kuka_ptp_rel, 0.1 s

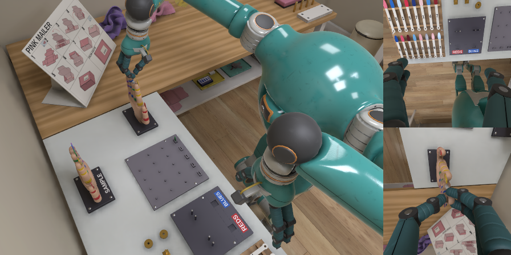R joints 114 88 -66 111 -84 99 -141, 494 -321 240, 19 -13 -97, 97 19 16, 1, tips 0 -9 144, 12 6 146, -12 12 145. L joints 127 87 -67 112 -61 107 -30, 411 254 302, 0 0 -100, 0 -100 0, 126, tips 0 75 145, 12 -74 147, -12 -74 147. Torso joints 400. Base. Camera 641 398 851, -28 -55 -79, -90 44 1

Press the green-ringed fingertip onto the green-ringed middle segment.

R: PTP_REL {A1 0.02, A2 -0.03, A3 0.01, A4 0.03, A5 0.00, A6 0.03, A7 0.06}
R: GRIP(0.0)
L: PTP_REL {A1 -0.02, A2 0.06, A3 0.01, A4 0.03, A5 0.01, A6 -0.01, A7 -0.04}
